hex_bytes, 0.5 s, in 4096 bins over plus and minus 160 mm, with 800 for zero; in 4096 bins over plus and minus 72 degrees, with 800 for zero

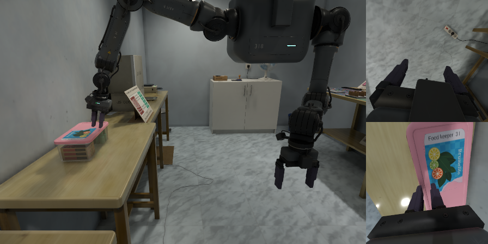R -402 284 916, -23 97 -1, -97 -23 -5, 22. L 358 394 589, 0 100 0, -100 0 -5, 94. Base. Camera 408, 0 29 96, 100 1 0

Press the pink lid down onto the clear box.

806ABF90B95E808803C56800800800800800800000800800800
